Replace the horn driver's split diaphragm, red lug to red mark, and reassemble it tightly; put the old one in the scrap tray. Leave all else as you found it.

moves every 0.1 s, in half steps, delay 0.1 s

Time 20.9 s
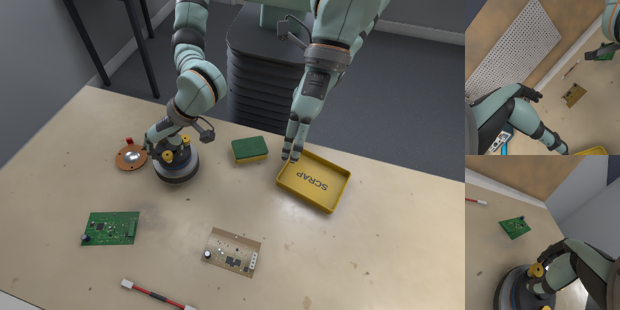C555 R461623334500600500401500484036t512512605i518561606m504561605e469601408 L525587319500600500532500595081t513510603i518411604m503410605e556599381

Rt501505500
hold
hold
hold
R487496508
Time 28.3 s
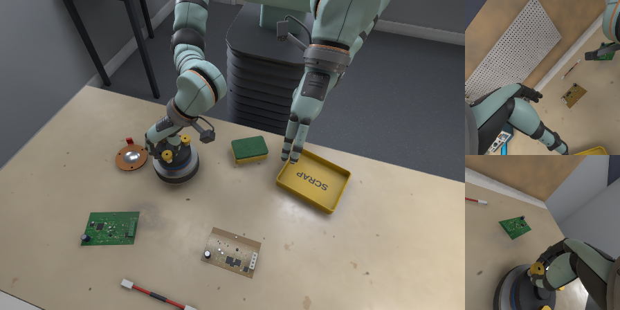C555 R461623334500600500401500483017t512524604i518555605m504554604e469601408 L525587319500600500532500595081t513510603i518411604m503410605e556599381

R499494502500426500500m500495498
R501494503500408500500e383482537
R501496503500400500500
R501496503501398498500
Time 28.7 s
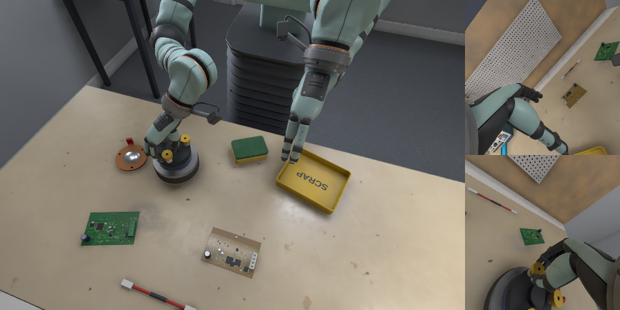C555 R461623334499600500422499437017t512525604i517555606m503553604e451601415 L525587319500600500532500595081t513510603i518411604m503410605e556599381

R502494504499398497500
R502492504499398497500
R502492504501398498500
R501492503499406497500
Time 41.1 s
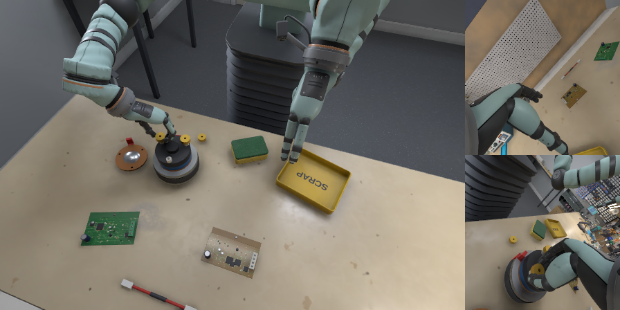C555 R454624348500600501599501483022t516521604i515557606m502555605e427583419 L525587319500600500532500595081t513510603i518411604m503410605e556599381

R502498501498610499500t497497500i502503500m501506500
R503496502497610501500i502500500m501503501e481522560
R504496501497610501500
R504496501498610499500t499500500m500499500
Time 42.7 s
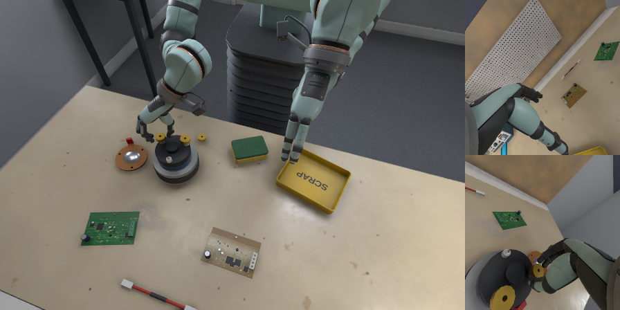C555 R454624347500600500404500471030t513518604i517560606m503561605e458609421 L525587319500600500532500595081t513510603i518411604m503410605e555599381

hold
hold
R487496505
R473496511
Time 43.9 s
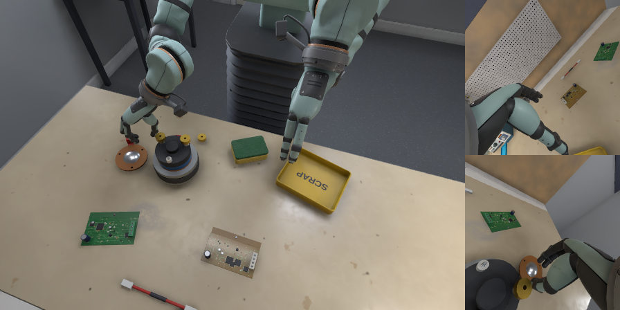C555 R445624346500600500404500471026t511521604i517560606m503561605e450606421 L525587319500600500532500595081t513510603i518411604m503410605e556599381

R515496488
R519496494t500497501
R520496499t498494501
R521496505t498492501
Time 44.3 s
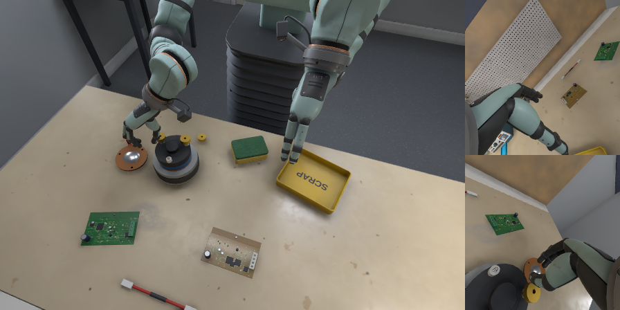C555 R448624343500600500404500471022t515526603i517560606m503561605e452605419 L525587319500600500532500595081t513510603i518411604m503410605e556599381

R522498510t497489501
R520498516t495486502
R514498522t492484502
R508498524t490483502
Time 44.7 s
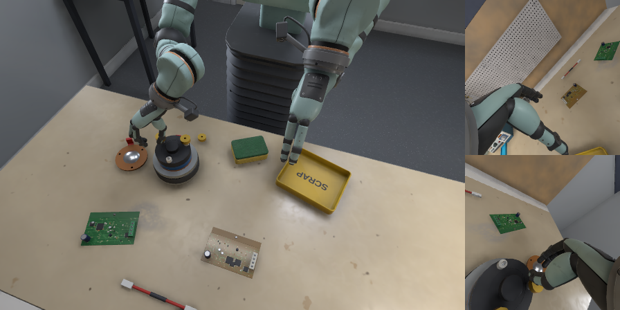C555 R452624344500600500404500471023t520525603i517560606m503561605e455606419 L525587319500600500532499595081t513510603i518411604m503410605e556599381

R498498525t487487500
R488498521t490495499e485502512
R483498510t497501500
R482498505t503507500
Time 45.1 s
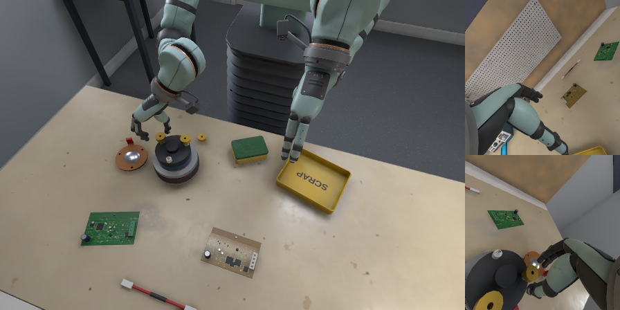C555 R450624349500600500404500471038t508509604i517560606m503561605e455609422 L525587320500600500532500595081t513510603i518411604m503410605e556599381

R483496500t505508500
R482496495t505507500
R486496488t505508500
R491496484t506508500
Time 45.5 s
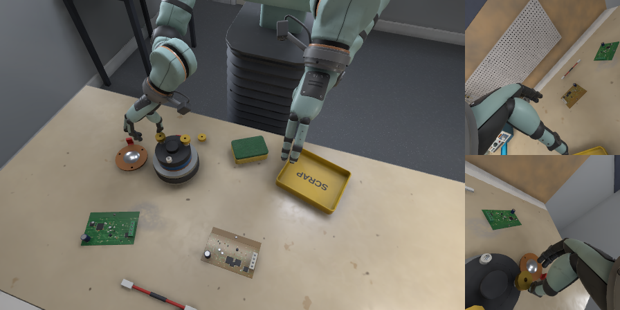C555 R447624348500600500404500470035t508513604i517560606m503561605e452607423 L525587319500600500532500595081t513510603i518411604m503410605e556599381

R498496482t508508500
R506498480t509505500
R516498484t508502500
R520496492t506499500
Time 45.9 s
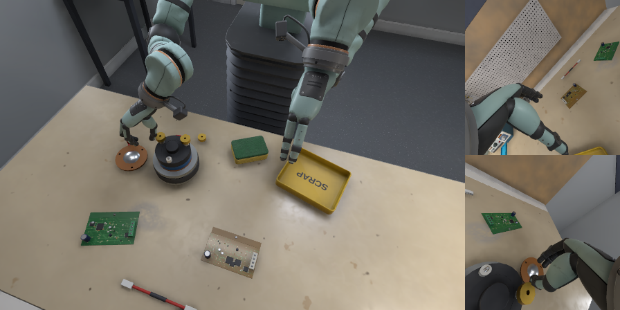C555 R446624344500600500404500471025t514523604i517560606m503561605e450605420 L525587319501600500532500595081t513510603i518411604m503410605e556599381

R523496499t503496500
R523496506t500495501
R522496510t498492501
R516496516t495491501
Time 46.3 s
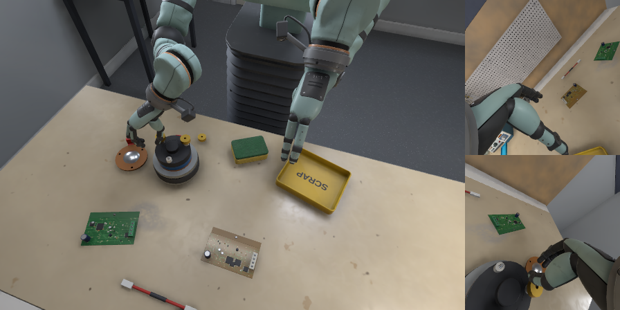C555 R450624344500600500404500471023t520525603i517560606m503561605e453605418 L525587319500600500532500595081t513510603i518411604m503410605e556599381

R511498520t493490501e502508508
R504498522t491490501
R497496522t489493501
R489498519t489498500
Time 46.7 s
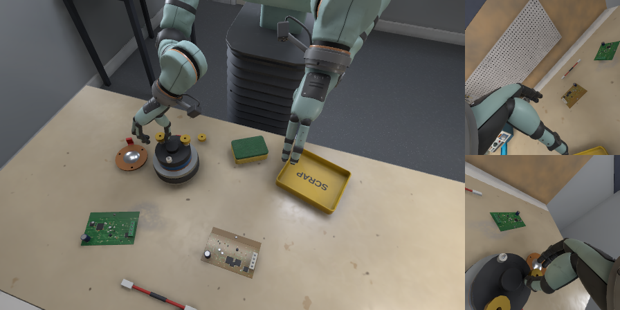C555 R452624347500600500404500471035t518513605i517560606m503561605e455608420 L526587319500600500532500595081t513510603i518411604m503410605e556599381

R484498513t492502500
R481498506t496504500
R481496499t499505500
R483496493t503505500
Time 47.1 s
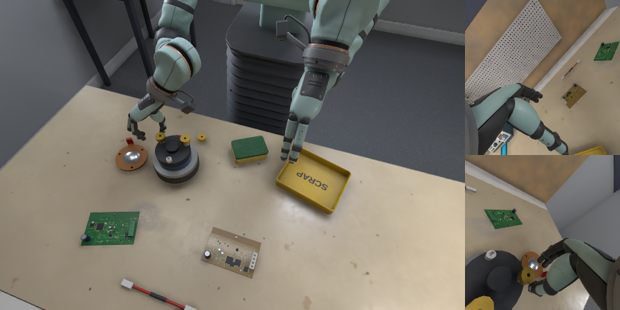C555 R448624349500600500404500471034t507514605i517560606m503561605e453609423 L525587319500600500532500595081t513510603i518411604m503410605e556599381

R488496489t505504500
R492496487t506504500
R498496484t508505500
R505498482t508504500
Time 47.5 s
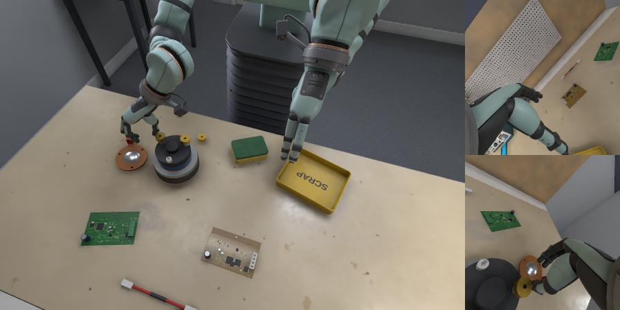C555 R445624347500600500404500471030t507518604i517560606m503561605e450606422 L525587320500600500532500595081t513510603i518411604m503410605e556599381

R516498484t509501500
R521496490e505492486
R524496497t506495500
R525498502t503492501
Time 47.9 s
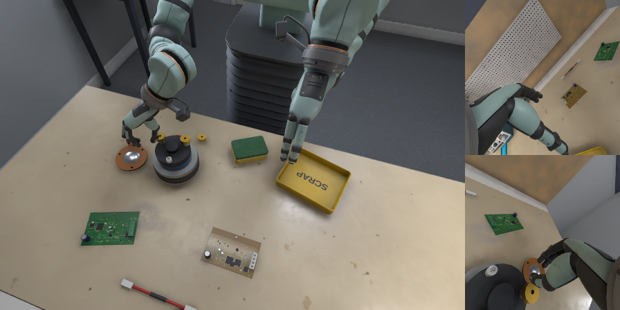C555 R447624343500600500404500471022t515525603i517560606m503561605e451604419 L525587319501600500532500595081t513510603i518411604m503410605e556599381

R525498510t501490501
R522498517t498488502
R523498523t494488502
R525498524t492490502
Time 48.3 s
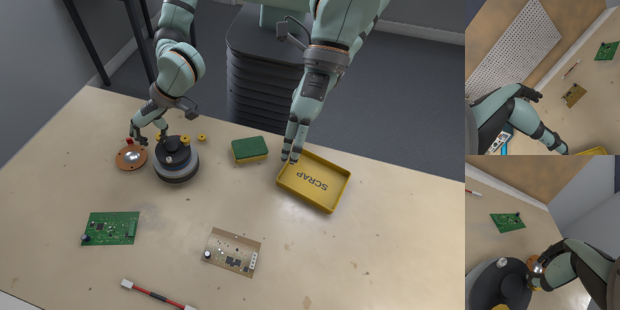C555 R452624345500600500404500471028t521519604i517560606m503561605e454606419 L525587319500600500532500595081t513510603i518411604m503410605e556599381

R515496517t492495500
Rt496502500
Rt498504500
Rt500505500
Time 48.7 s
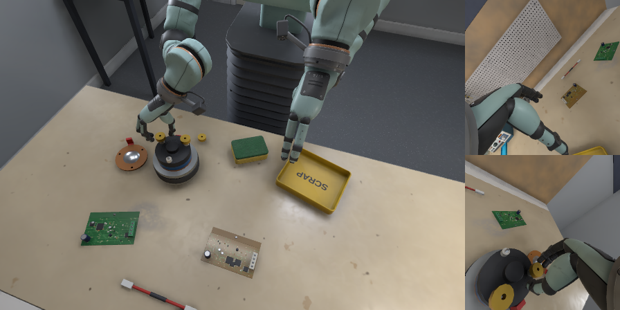C555 R454624348500600500404500471034t512514605i517560606m503561605e458609421 L525587319500600500532500595081t513510603i518411604m503410605e556599381

hold
hold
R488496507
R474496509
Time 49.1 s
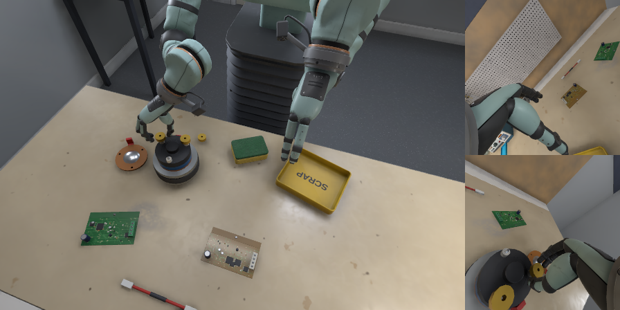C555 R454624348500600500404500471030t513518605i517560606m503561605e458609421 L525587319500600500532500595081t513510603i518411604m503410605e556599381

R473496508
R477496506
R478498500t501507499
R480498494t502509499e472484495
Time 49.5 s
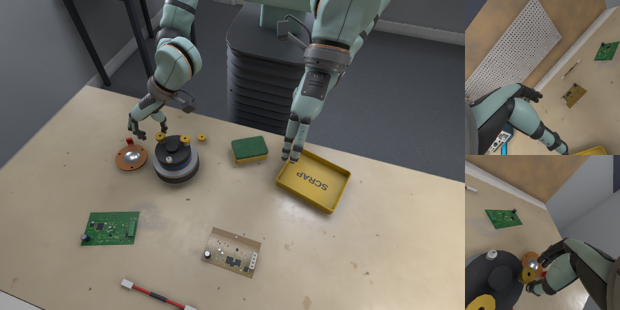C555 R449623349500600500404500471036t511512605i517560606m503561605e454609423 L525587319500600500532500595081t513510603i518411604m503410605e556599381

R483496489t504510499
R490496483t506510499
R498496482
R507498483t506504500
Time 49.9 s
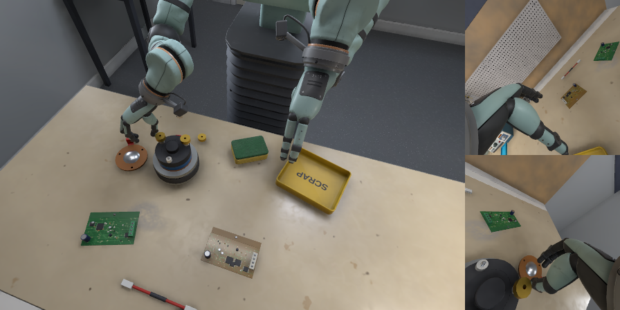C555 R445623346500600500404500471026t511522604i517560606m503561605e450606421 L525587319500600500532500595081t513510603i518411604m503410605e556599381

R513496487t504500500
R520496492t503498500
R523496499t501496501
R521496505t500494501
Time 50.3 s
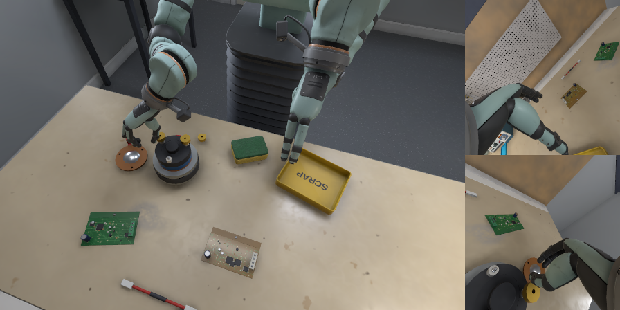C555 R448623343500600500404500471022t516526603i517560606m503561605e451604419 L525587319500600500532500595081t513510603i518411604m503410605e556599381

R520498509t498491502
R520498516t496489502
R514498522t493486502
R508498524t490486502
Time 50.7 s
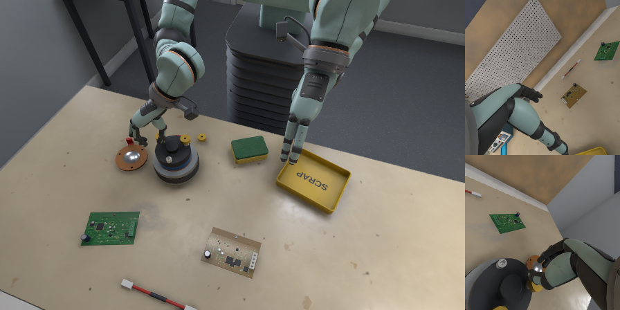C555 R452623345500600500404500471023t521525603i517560606m503561605e455606419 L525587319500600500532499595081t513510603i518411604m503410605e556599381

R496498524t488488501
R488498521t488495500
R482498512t493500499e480496508
R482498505t500504500e476492503
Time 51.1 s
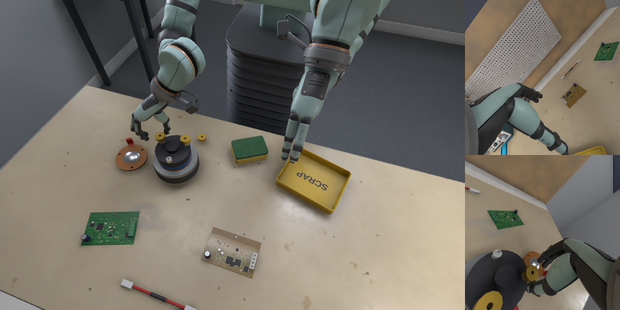C555 R451623349500600500404500471037t509511605i517560606m503561605e456609422 L525587320500600500532500595081t513510603i518411604m503410605e556599381

R484498499t504506500
R482496495t505506500
R485494490t505506500
R491496484t506507500
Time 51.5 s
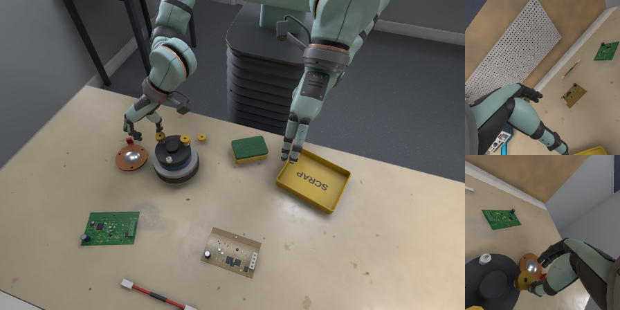C555 R446624348500600500404500471034t508513605i517560606m503561605e451607423 L525587319500600500532500595081t513510603i518411604m503410605e556599381

R500496483t507507500
R507498483t508505500
R516498484t508502500
R521496490t507498500
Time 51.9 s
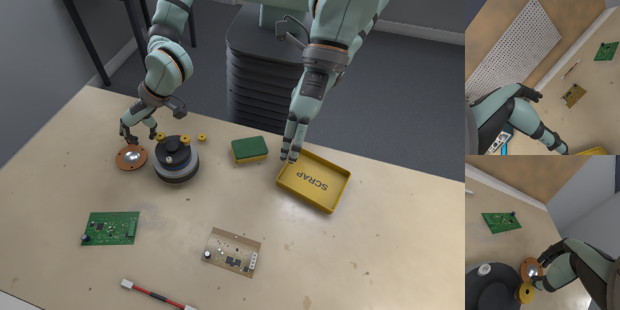C555 R446624345500600500404500471024t512523604i517560606m503561605e450605420 L525587319500600500532500595081t513510603i518411604m503410605e556599381

R524496497t505495500
R525496502t502493501
R524498511t500491501
R520498516t497489502
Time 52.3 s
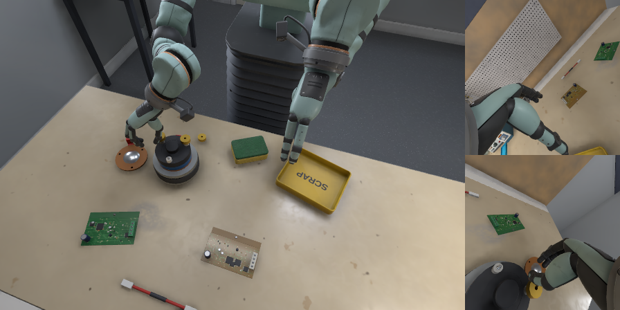C555 R450623344500600500404500471022t520526603i517560606m503561605e453605418 L525587319500600500532500595081t513510603i518411604m503410605e556599381

R514498519t493488502
R507498522t491488502
R497498522t490492501e492506512
R489498519t489497500e485502512
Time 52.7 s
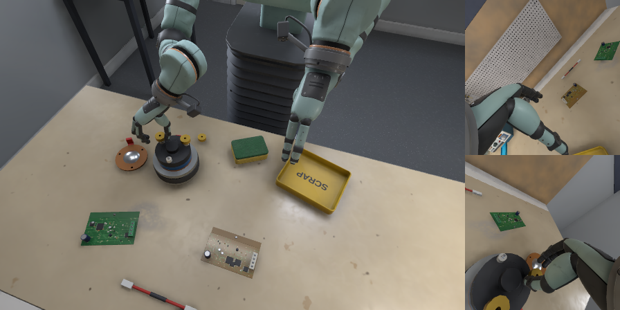C555 R452623347500600500404500471035t518513605i517560606m503561605e456608420 L526587319500600500532500595081t513510603i518411604m503410605e556599381

R484498513t492501499
R482496505t495503499
R481496499t500505500
R485496494t503506500
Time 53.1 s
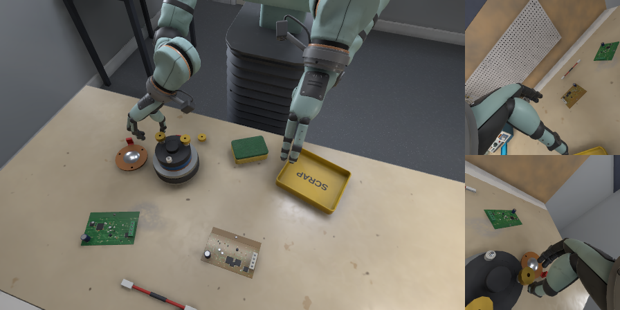C555 R448623349500600500404500471035t508512604i517560606m503561605e453608423 L525587319500600500532500595081t513510603i518411604m503410605e556599381

R488496489t505506500
R490496486t506507500
R498496484t507506500
R507498483t508504500
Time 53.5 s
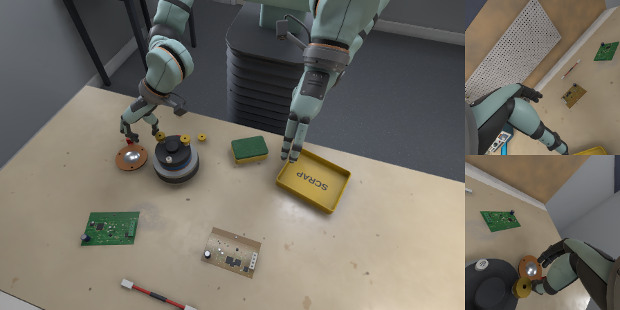C555 R445623347500600500404500471030t508518604i517560606m503561605e450606422 L525587320500600500532500595081t513510603i518411604m503410605e556599381

R515498486t508502500
R521498490t507499500
R525498495t505496501
R527498504t503493501
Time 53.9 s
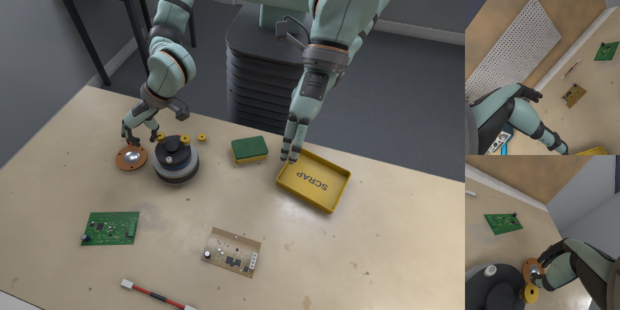C555 R447623344500600500404500471021t515526603i517560606m503561605e451605419 L525587319501600500532500595081t513510603i518411604m503410605e556599381

R525498510t501490502
R523498516t498487502e509508504
R526498522t494485502
R526500525t492485502
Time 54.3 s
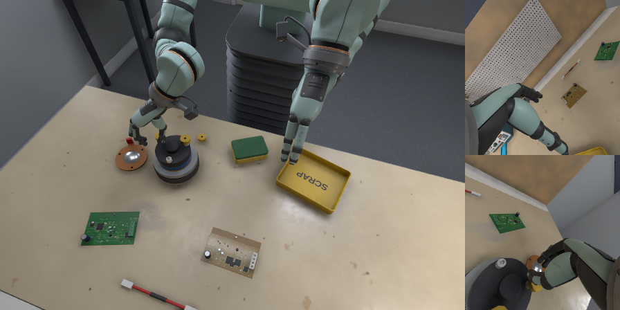C555 R452623345500600500404500471024t522523604i517560606m503561605e454606419 L525587319500600500532499595081t513510603i518411604m503410605e556599381

R516498518t490490501
Rt495500500
Rt498505500
R500498500
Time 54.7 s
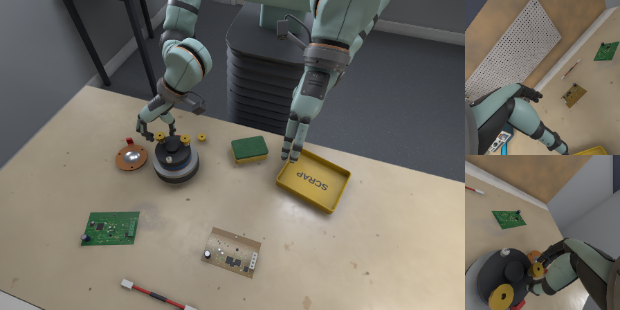C555 R454623348500600500404500471035t512512605i517560606m503561605e458609421 L525587319500600500532500595081t513510603i518411604m503410605e555599381

Rt501504500
hold
hold
hold
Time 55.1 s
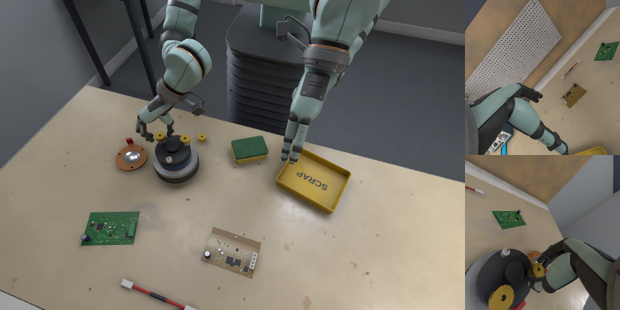C555 R454624348500600500404500471031t513517605i517560606m503561605e457609421 L525587319500600500532500595081t513510603i518411604m503410605e556599381

Rt500504500i501496500m500498501
Rt500506500i501494500m500496501
Rt500506500i500494500m500495500
Rt500506500i500495500m500494500
Rt500505499i500497499m500498499
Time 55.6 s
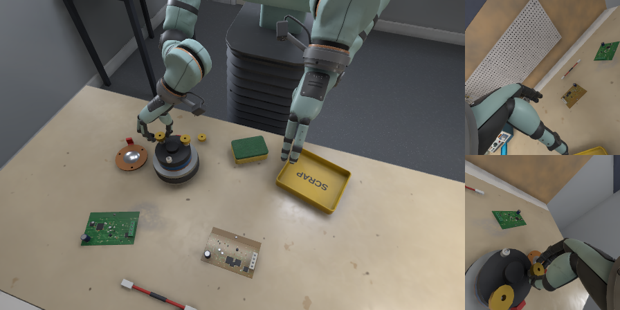C555 R454624348500600500404500471023t513521605i518556606m503557606e457609421 L525587319500600500532500595081t513510603i518411604m503410605e556599381

Rt501512496i500492497m500497498
Rt501518494i499488496m501496498
Rt502519493i499487495
R501496503500496500500t502520494i499486496m500495499
R501496503500476500500t502521492i499485495m500495498
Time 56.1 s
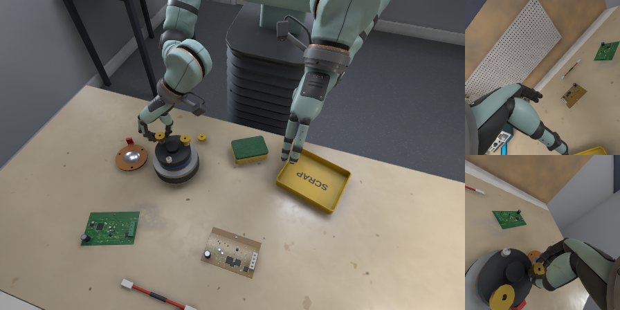C555 R454624348500600500404500471017t513524604i518555605m504553604e458609421 L525587319500600500532500595081t513510603i518411604m503410605e556599381

R501496503500452500500t502521493
R499494502500426500500
R501494503501408498500
R501494503499400497500
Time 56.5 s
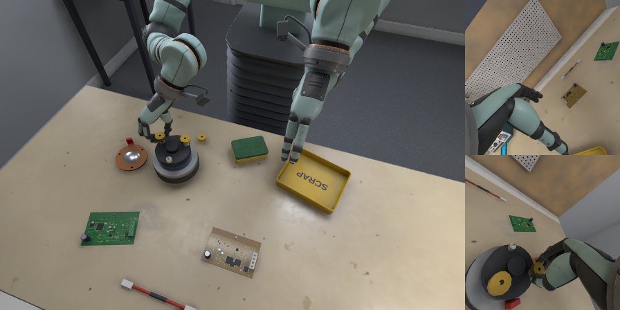C555 R455624348499600500420500440017t513524604i518554605m503553604e442604425 L525587319500600500532500595081t513510603i518411604m503410605e555599381

R501492503499396497500
R502492504498398499500
R502494504498398499500
R502494504500398500500
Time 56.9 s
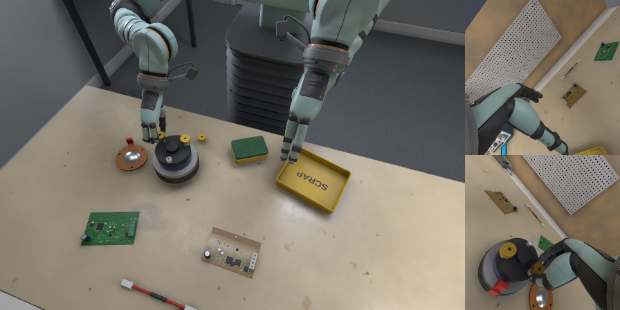C555 R455623348500600501483500402017t513525604i518555605m503553604e423593435 L525587319500600500532500595081t513510603i518411604m503410605e556599381

R501492503498406499500
R501492503499442497500
R502494501499478497500
hold
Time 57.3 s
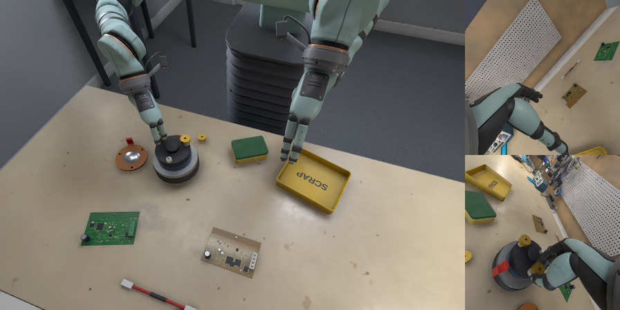C555 R454623348500600500544500410017t513525604i518555606m503554604e418586437 L525587319500600500532500595081t513510603i518411604m503410605e556599381

R503496502
R503494502
R502480501
R498468506499502502500
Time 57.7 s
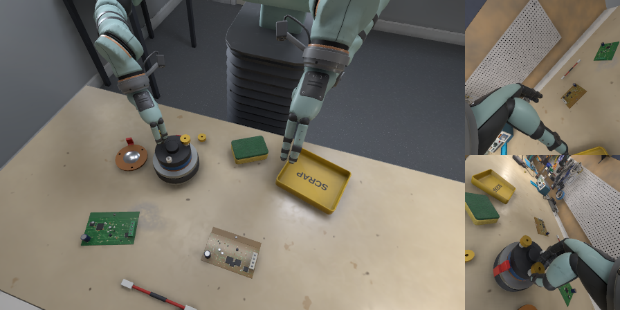C555 R454622348501600500546500411017t513525604i518555606m503554604e418586437 L525587319500600500532500595081t513510603i518411604m503410605e556599381

R489468531500506500500
R476478556500510500500
R466496576500514500500
R464518582500516500500
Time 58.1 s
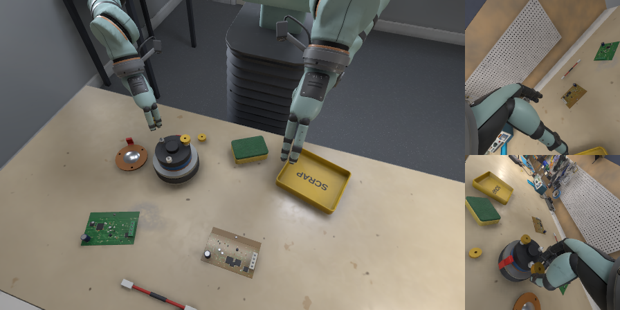C555 R450617356500600499540499409017t513525604i518555606m503554604e413582443 L525587319500600500532500595081t513510603i518411604m503410605e555599381

R474550560500516500500
R489580531503514499500e519546540
R497594512502514501500
R502590504500512500500
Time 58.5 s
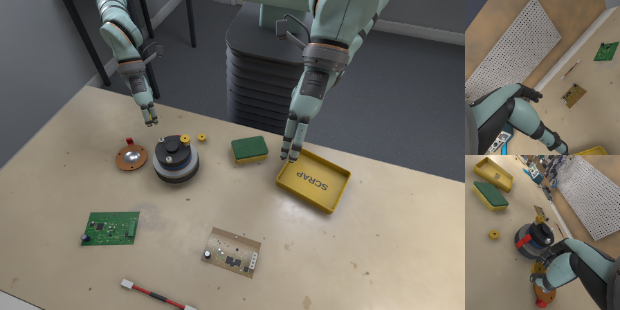C555 R445631367501600500530500404017t513525604i518555606m503554604e412585457 L525587319500600500532500595081t513510603i518411604m503410605e556599381

R503572502500508500500
R503550502499506502500
R502532501499504502500
R502522501
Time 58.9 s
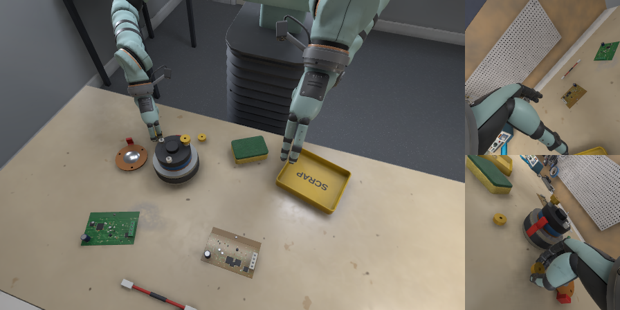C555 R445646367501600500524500403017t513525604i518555606m503554604e418595460 L525587319500600500532500595081t513510603i518411604m503410605e556599381

R502510501
hold
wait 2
Rt501510497i499492498m500497499
Rt499500500i500499500m500499500
